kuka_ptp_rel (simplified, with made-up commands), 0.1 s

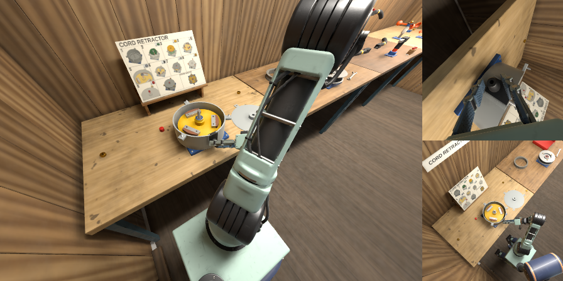R joints 63 30 -9 139 71 68 66, 330 -150 923, 71 50 -49, 1 70 72, 47. Torso joints 329. Base. Camera -15 95 1461, 54 -34 -77, -52 -85 0

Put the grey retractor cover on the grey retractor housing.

PTP_REL {A1 0.46, A2 -0.47, A3 -0.51, A4 -0.15, A5 -1.04, A6 0.55, A7 0.44}
